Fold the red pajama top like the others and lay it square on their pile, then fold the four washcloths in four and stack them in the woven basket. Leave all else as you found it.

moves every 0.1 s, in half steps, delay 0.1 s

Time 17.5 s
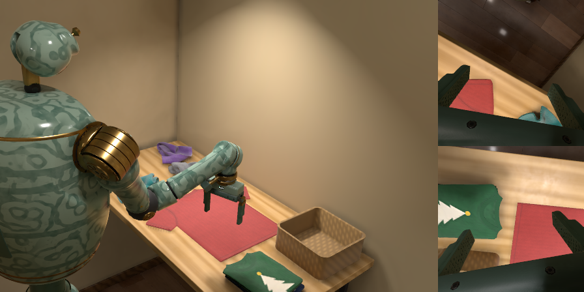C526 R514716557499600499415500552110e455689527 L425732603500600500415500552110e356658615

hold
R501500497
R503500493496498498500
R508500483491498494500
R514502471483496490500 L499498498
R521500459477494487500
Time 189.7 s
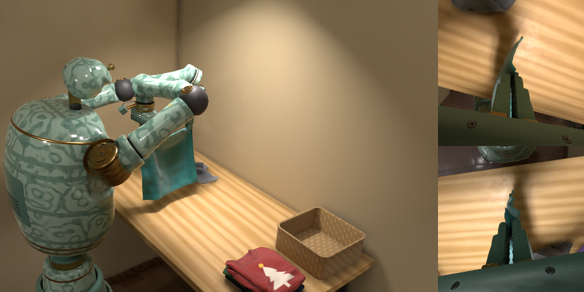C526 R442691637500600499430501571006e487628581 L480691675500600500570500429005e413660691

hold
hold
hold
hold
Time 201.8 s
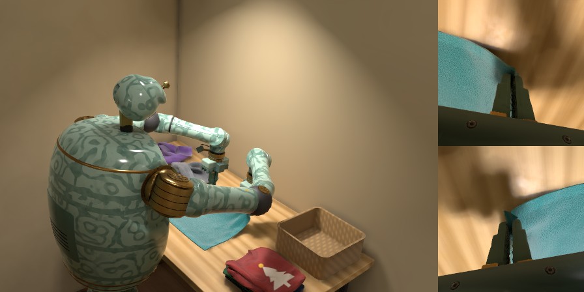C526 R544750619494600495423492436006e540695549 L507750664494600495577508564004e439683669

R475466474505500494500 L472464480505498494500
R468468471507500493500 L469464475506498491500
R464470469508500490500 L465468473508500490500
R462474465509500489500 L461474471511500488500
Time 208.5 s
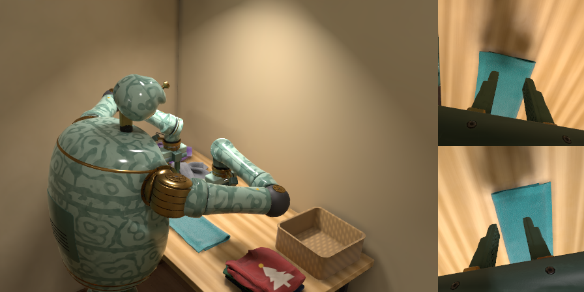C526 R514729597501600501423501436034e550685534 L467729644501600501577498563035e404667680

hold
hold
R508498497500498500507 L505500494500504500505
R517496493500494500500 L511500488501510502500
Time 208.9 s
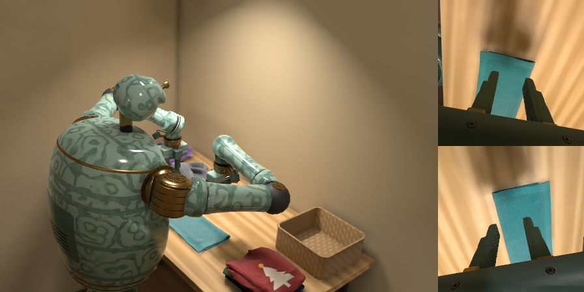C526 R515728598500600500423500436034e550684535 L467728644501600501577499563035e404667680

R525494488500492500500 L515500483501514502500
R530492487500490500500 L517500479498518501500
R534488486500486500500e506504477 L519502475498520501500
R540488485500486500500 L524504471501524502500
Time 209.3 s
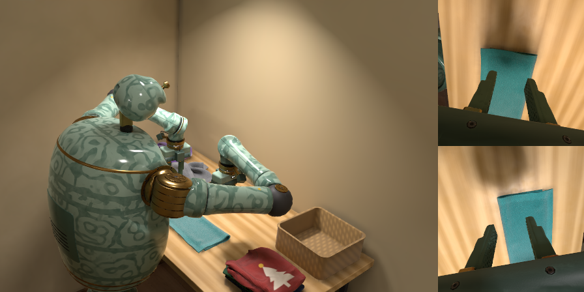C526 R520727596500600500428500431041e551684531 L470728641499600501584500555040e410667680

R545488481502484499500 L528504466501528502500
R549486479502482499500 L528506464501530502500
R550484481500480500500 L530508463501532502500
R552484481499480498500 L532510461501532502500
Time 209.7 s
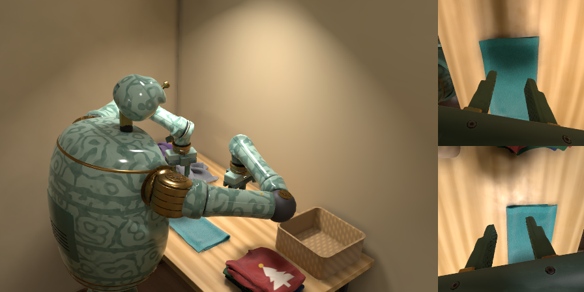C526 R530724592500600501437500422041e553684524 L476730634498600502593501537040e420668678

R552482481499480498500 L533510460500532500500
R551484479500480500500 L533512460498532501500
R551484479500480500500 L532512461501532502500
R550484481502480499500e501504477 L533512460501534502500
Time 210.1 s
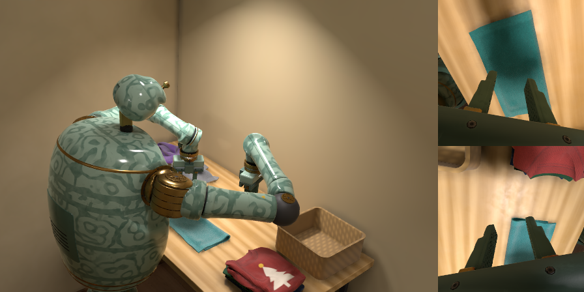C526 R542720587500600500450500413041e554683518 L483732625497600502599503512040e433670673

R550482481502480499500e501506480 L533514460501534502500
R550484481500478500500 L532516461500532500500
R548484482499478498500 L531516460498532501500
R545484481499478498500 L531518460499532503500
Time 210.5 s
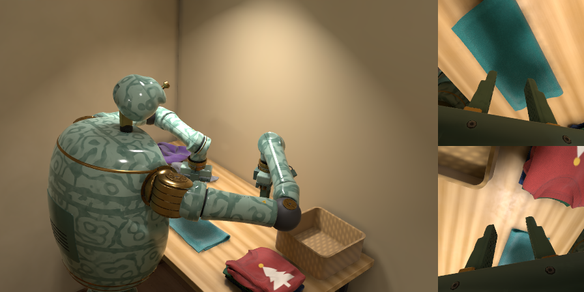C526 R553717583500600500465500406041e555683513 L490736616496600504599504486040e444674667

R547484480500478500500 L532522459502534503500
R548484482502476499500e501486484 L532524459501534504500
R546484483502476499500 L532528459499532503500
R544482482500478500500 L532530461499532503500e534538457
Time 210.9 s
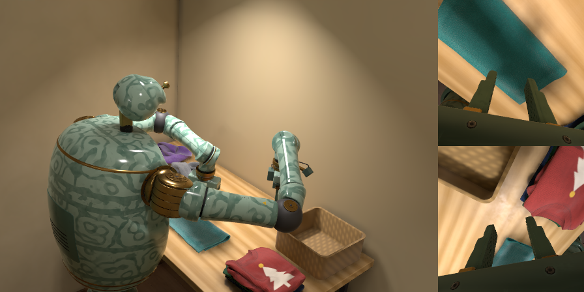C526 R564713578500600500482500402041e555681510 L498740607494600505592508461040e454679658

R544484482500478500500e503484491 L532532461499532503500e533540456
R542484483501478497500 L529534461501530502500e529536454
R538484484501480497500 L526532463501528502500
R533486487500482500500e501488497 L524528467501524502500
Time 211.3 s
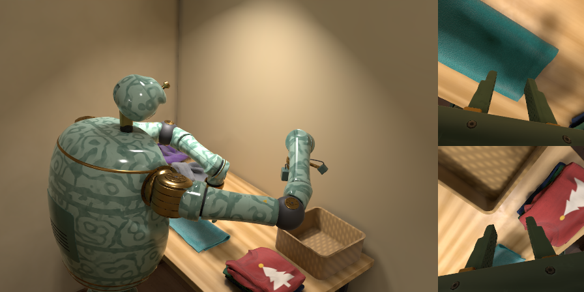C526 R574710574500600500500500400041e555679508 L505748598492599507580511440040e461687648

R528490491500484500500e502486499 L522526473500522500500
R525490490500486500500 L519522478498518501500
R520490491500490500500 L514518481500514500500
R513492494501492497500 L510514483500512500500
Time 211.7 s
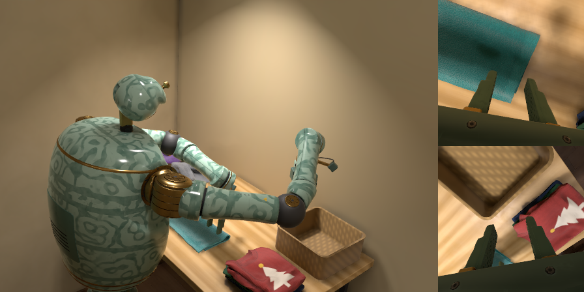C526 R580708572500600500513500401041e555676508 L510754592491599509568512428040e465693639

R505496497
R502500499500498500500 L501502497500502500500
R500500500
hold
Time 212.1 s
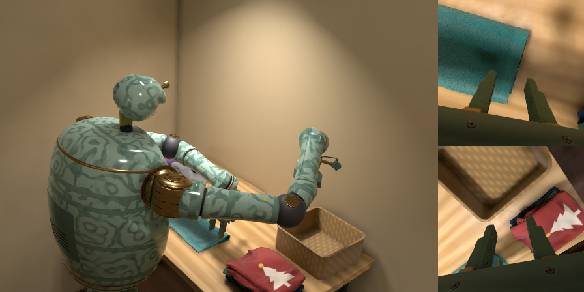C526 R582707571500600500517500401041e555676508 L512756590492599509563512424040e466694636

hold
L498498501
R497498499
hold
R497498499
hold
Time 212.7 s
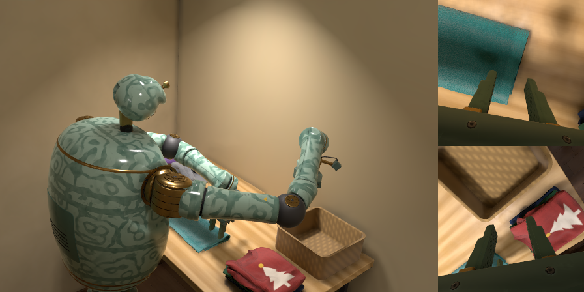C526 R582707571500600500517500401041e555676507 L511756590492599509563512424040e466694637

hold
L488500508499500498540
L476500519498500497540
L463500528494500495540
L456500535493500493530
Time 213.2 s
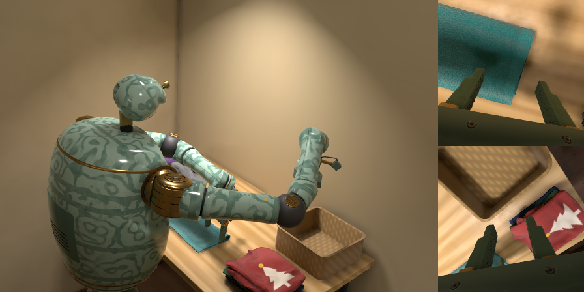C526 R582707571500600500517500401041e555676507 L509756592493599508564511424080e464695640

L453502537493500493500
L454502536494500495500
L456504535494500495500
L459510535495500496500
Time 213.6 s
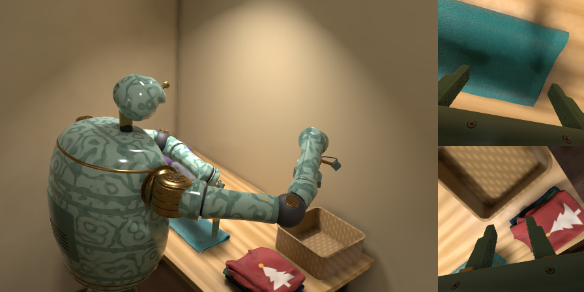C526 R582707571500600500517500401041e555676507 L499756600499600503564503423110e453697653

L462524533
L465534531
L473534524
L480526516e471524508
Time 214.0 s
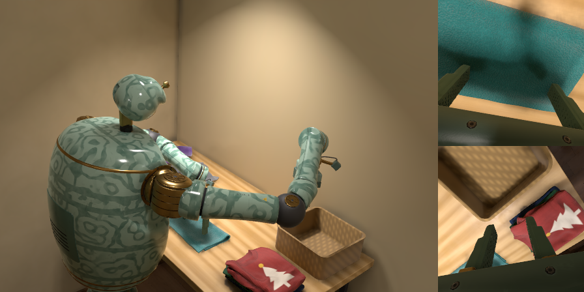C526 R582707571500600500517500401041e555676507 L491761608501600500564500423110e442701661

L490514510
hold
hold
hold
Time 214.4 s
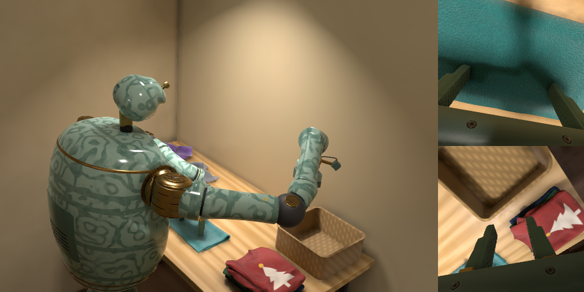C526 R582707571500600500517500401041e555676507 L488765610500600500564500423110e438704662

hold
L499500498
hold
L499502498
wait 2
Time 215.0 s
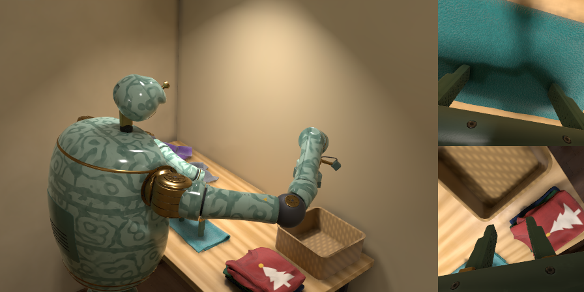C526 R582707571500600500517500401041e555676507 L488766610500600500564500423110e438704661

L500502500
hold
hold
L500500500
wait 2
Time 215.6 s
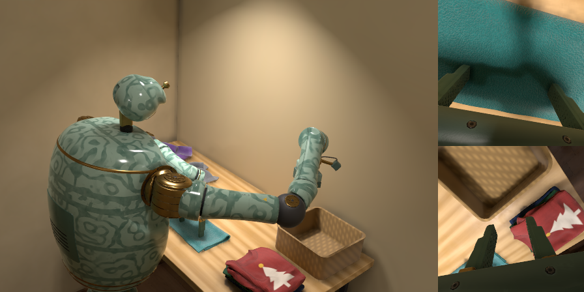C526 R582707571500600500517500401041e555676507 L489766610500600500564500423110e438704661

hold
L500502500
L502502503
L503502505
L506502505
L507500507
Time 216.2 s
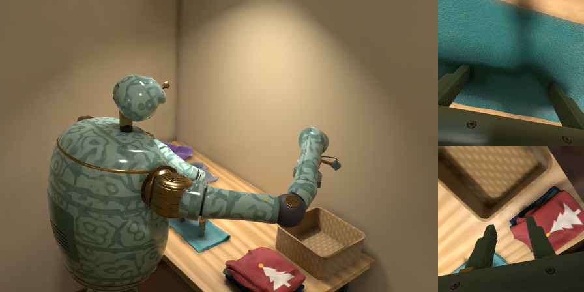C526 R582707571500600500517500401041e555676507 L489766611500600500564500423110e438704661

L507500507
L507502507498500501500
L507502507
L507500507
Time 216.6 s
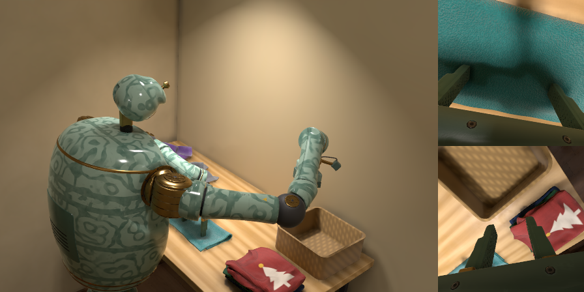C526 R582707571500600500517500401041e555676507 L491767612500600500564500423110e438704661

L506500505
L505502504
L503502505
hold
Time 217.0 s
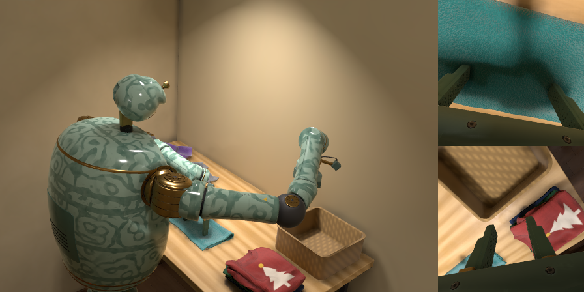C526 R582707571500600500517500401041e555676507 L492767613500600500564500423110e438704661

hold
L500500500
hold
L500500500
L500488500
L502474499502500499500
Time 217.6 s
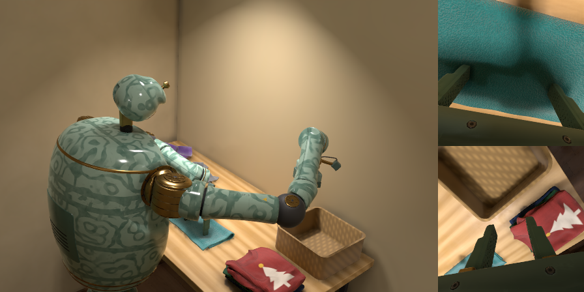C526 R582707571500600500517500401041e555676507 L493767614500600500564500423110e438704661

L505466497
L509462489503500501500
L523460480504500502500
L532462469505500504500
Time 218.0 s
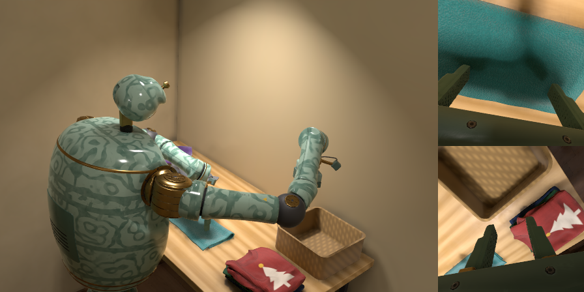C526 R582707571500600500517500401041e555676507 L494760613500600501564501423110e441699662

L537472462505500504500
L538484460503500505500
L538492460503500505500
L536498461505500504500
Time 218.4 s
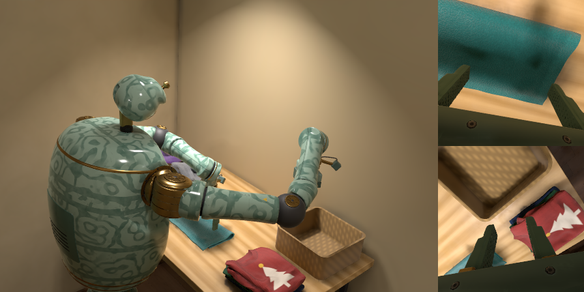C526 R582707571500600500517500401041e555676507 L502754605496600504564506423110e453694654

L536504464507500503500
L534508465504500502500
L526510470504500502500
L519508478
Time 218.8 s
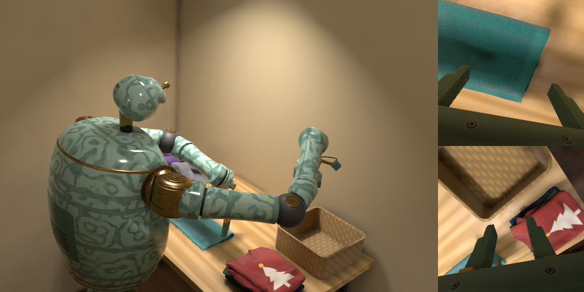C526 R582707571500600500517500401041e555676507 L510755597493599508564511424110e463693643

L509504489
L502500496
hold
hold
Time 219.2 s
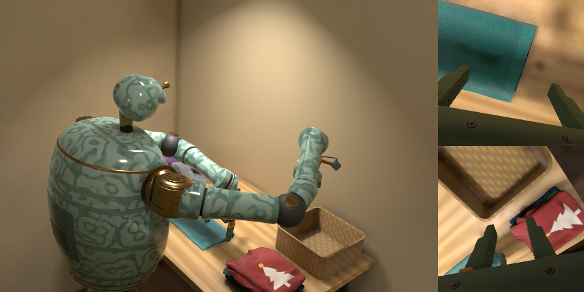C526 R582707571500600500517500401041e555676507 L512756594493599510564512424110e465693639

R488502501500504500485 L493492507500496500460
R478508503500510500500 L487486513499490498460
R472512505500512500500 L481482518499486498460
R466514506500514500500 L477478520499482498460
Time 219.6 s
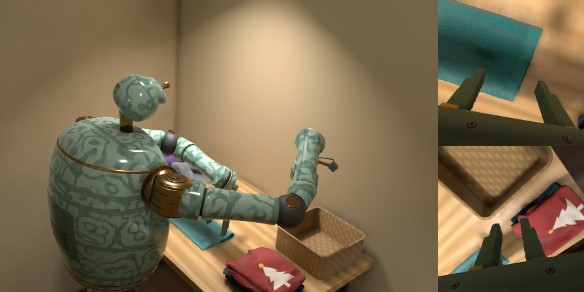C526 R579708571500600500512500401026e555677507 L511754596493599509567511427066e464692641

R458516507500518500500 L476476526498478497468
R454520507500520500500 L471474529498476497500
R448524509500522500500 L467472533498474497500
R442526508498526501500 L465472534498470497500
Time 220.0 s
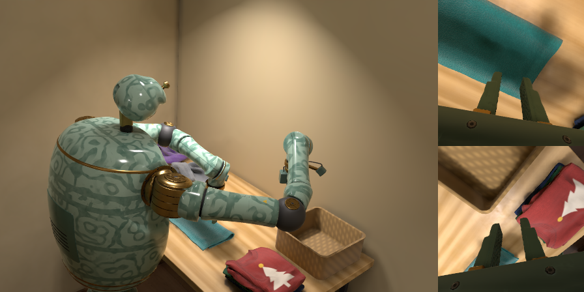C526 R570712573501600500498500400026e555678505 L505748602494600506579508440027e460688649

R441528509499528503500 L463474535498468497500
R439530510501526502500 L462478536498468497500
R439532510500526500500 L462482533498468497500e457488539
R439530510500528500500 L464484532498468497500e455490538
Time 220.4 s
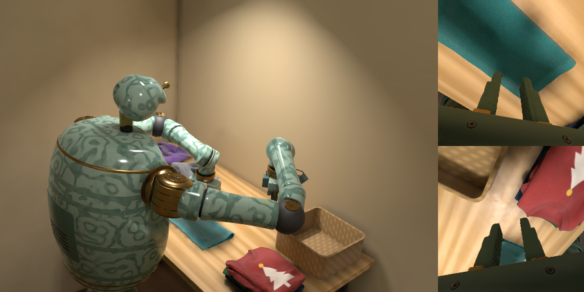C526 R557719576501600500477500403026e555679504 L497743610497600503592504461027e451683660

R441532509499528503500 L464488532498468497500e456490535
R441534509499526503500 L463492530498466497500
R441534509500522500500 L464494529498466497500
R441532509502520499500 L464498529499468498500
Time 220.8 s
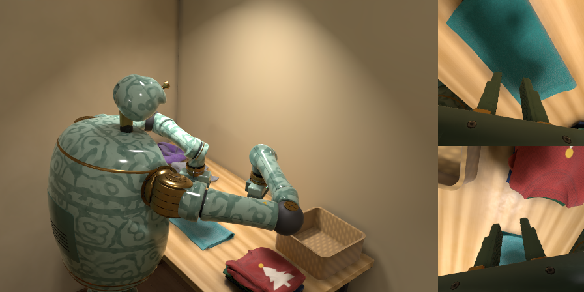C526 R544727578500600500457500410026e555682507 L489741617500600501599500486027e441681668

R442534511502518499500 L466502528501468497500
R442536511502516499500 L465506526501468497500
R444536509503516498500 L464510525501468497500
R444536509503516498500e491530523 L464514525502466499500
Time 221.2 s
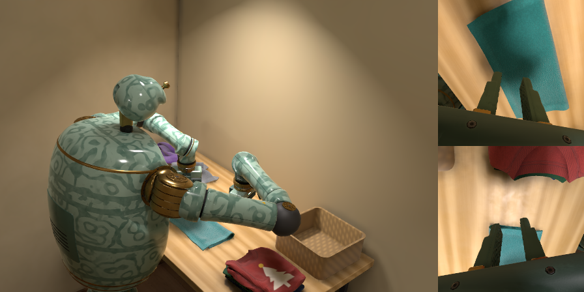C526 R531735581502600501445502416026e554686511 L481742623502600501599498511027e431680673

R445536508502518499500 L465516524502466499500
R445538508503518501500 L466520521501468497500
R445538508503516501500 L465524519501468497500
R448536509502516499500 L466524518501470497500
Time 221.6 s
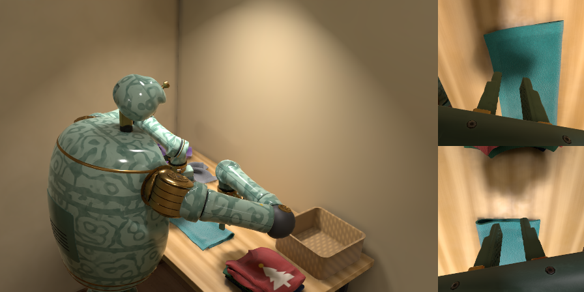C526 R519744583503600503434504425026e552692517 L474746628504600502593496536027e421681677

R452532508502514499500 L470526516502472499500
R458530507502512499500 L473526514502474499500
R465526505502510499500 L478522510501478497500
R469524504502510499500 L480520509501482497500
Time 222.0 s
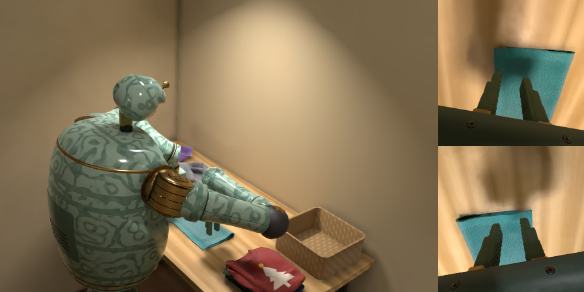C526 R509751585505600504427506432026e549697524 L467752632505600504583494555027e413684678

R476520504502508499500 L483518507500486500500
R481514504500506500500 L486514505500488500500
R488506501 L494508502
L497502499
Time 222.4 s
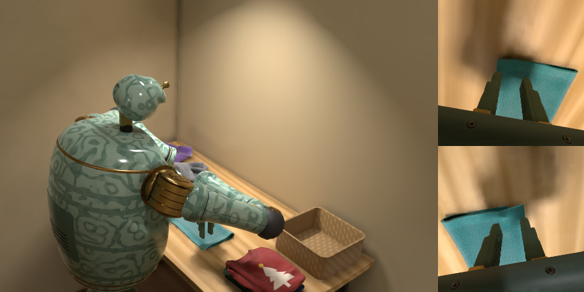C526 R504756587505600504423507436026e547701528 L464756633505600504577493563027e409686678

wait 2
R500500500
R500502500 L500500500
R499512498 L499510498
R501522497 L497524499
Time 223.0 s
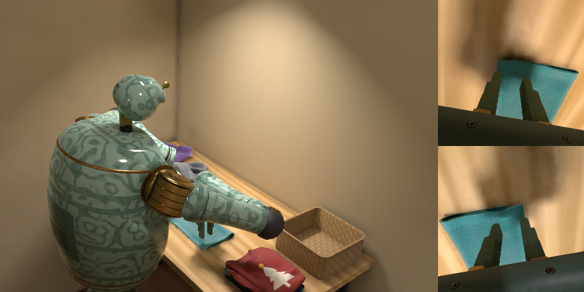C526 R504756587505600504423507436026e547701528 L464756633505600504577493563027e408686678

R501530497 L497532499
R501534497 L497534499
R499532498e488530486 L496530498
R499526498502500499500e489526488 L496526498
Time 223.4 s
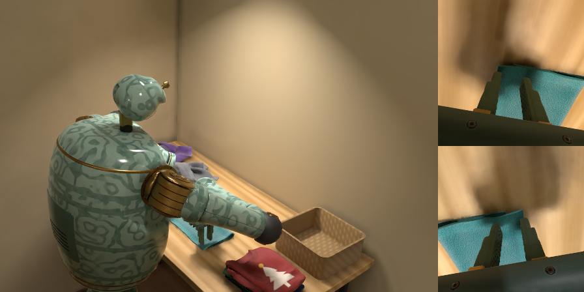C526 R504762586505600504423507436026e545705526 L464762633505600504577493563027e408690677

R499514498 L497514499
hold
R499500498
L500500500
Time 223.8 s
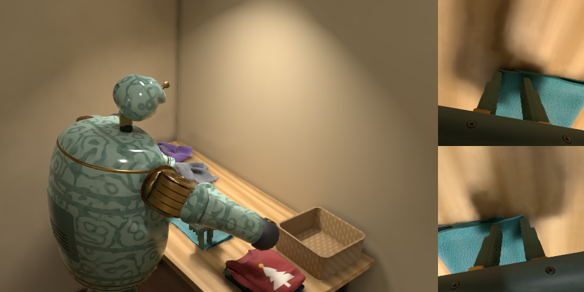C526 R504766586506600505423507436026e544709525 L463766633505600504577493563027e408692677

hold
R500502500 L500502500
R500504500
R500504500 L499504498
R500504500 L499504498
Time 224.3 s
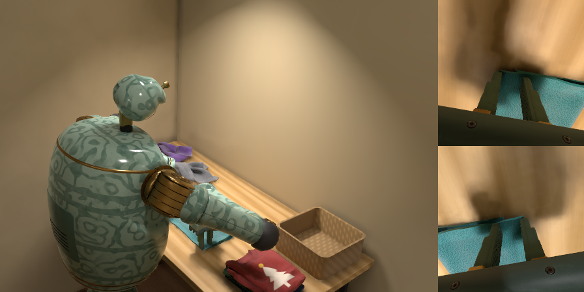C526 R504767586506600505423507436026e544709524 L463766633505600504577493563027e408692677

R500504500 L500504500
R500504500 L500504500
L500504500
L500504500
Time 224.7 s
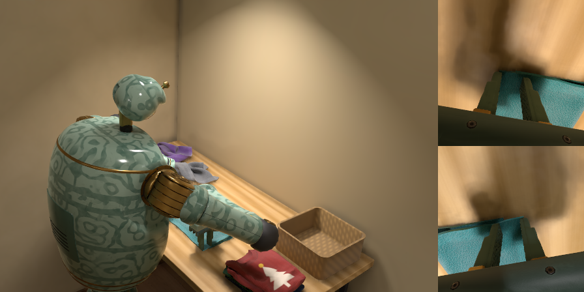C526 R504767586506600505423508436026e543709524 L463767633506600504577493563027e408693676

hold
hold
R500502500501500502490 L500504500500500500490
R500504500501500502490 L500504500500500500490
R500504500498500501490 L500504500501500502490
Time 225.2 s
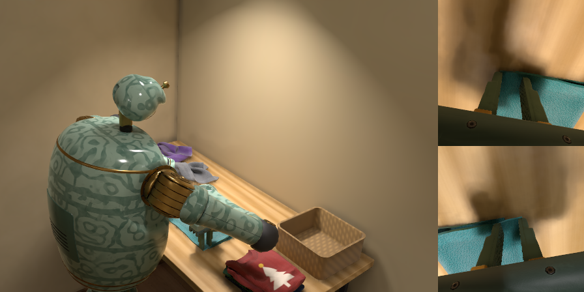C526 R504767586506600505423508436017e543710524 L463767633506600505577492563018e408693676

R499504498498500501491 L499504498501500502491
R499504498500500500493 L499504498498500501492
L497504499498498501495
L497504499500498500495
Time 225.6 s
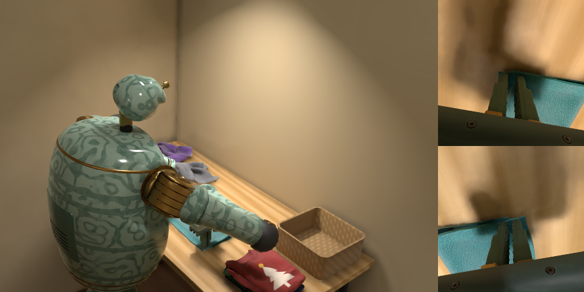C526 R504767586506600506423508437007e543710524 L463767633505600505577493564006e408693676

L499506498500500500500
L499504498
hold
L499504498498500501490
hold
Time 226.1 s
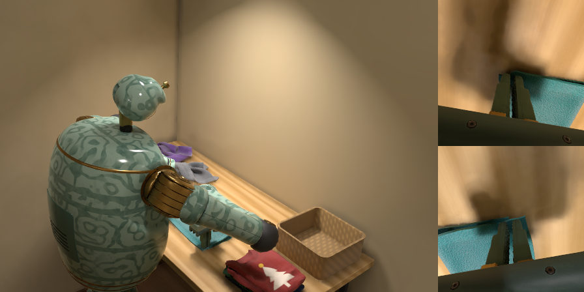C526 R504767586506600506423508437007e543710524 L463767633506600505577492564005e408693676

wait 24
L500506500
hold
R499506498 L499504498
hold
hold
R499504498
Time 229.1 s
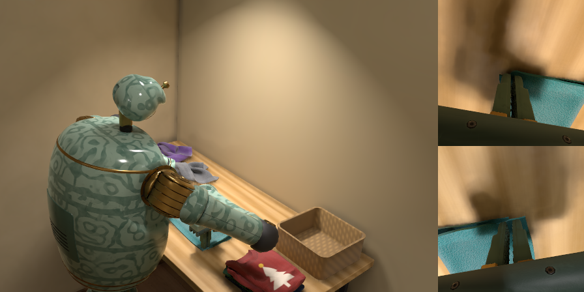C526 R504767586506600506423508437007e543710524 L463767633505600505577493564004e408693676

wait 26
R499496498 L500496500500500500500
R499488498 L500488500
R501480497499500498495 L501480502502500499500
R502474499 L501474502503500498500
